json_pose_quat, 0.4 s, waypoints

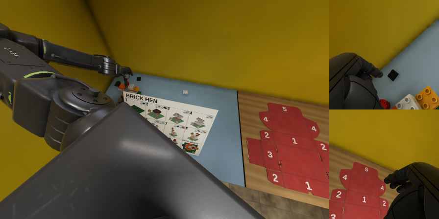R 461 -332 1290, 0 0 -100, 100 0 0, 81, tips 13 -10 103, 18 89 104, 3 90 105, -11 90 102, -24 88 86. L 334 520 1001, 0 0 -100, -89 -45 0, 59, tips 13 10 103, 13 -85 105, 5 -36 64, -8 -34 55, -18 -33 50. Base. Head 40 61. Camera 101 43 1519, 36 31 -88, 65 -76 0
{"right": {"position": [0.461, -0.332, 1.290], "rotation": [0.001, -0.707, -0.707, 0.000], "gripper": 0.081, "thumb": [0.013, -0.010, 0.103], "index": [0.018, 0.089, 0.104], "middle": [0.003, 0.090, 0.105], "ring": [-0.011, 0.090, 0.102], "little": [-0.024, 0.088, 0.086]}, "left": {"position": [0.334, 0.520, 1.001], "rotation": [0.002, -0.853, 0.523, -0.001], "gripper": 0.059, "thumb": [0.013, 0.010, 0.103], "index": [0.013, -0.085, 0.105], "middle": [0.005, -0.036, 0.064], "ring": [-0.008, -0.034, 0.055], "little": [-0.018, -0.033, 0.050]}, "base": [0.000, 0.000, 0.000], "head": [0.705, 1.070]}

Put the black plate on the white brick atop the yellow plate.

{"left": {"position": [0.381, 0.550, 1.000], "rotation": [0.001, -0.871, 0.491, 0.000], "gripper": 0.038, "thumb": [0.013, -0.002, 0.100], "index": [0.013, -0.072, 0.095], "middle": [0.005, -0.036, 0.063], "little": [-0.018, -0.033, 0.049]}, "head": [0.704, 1.069]}
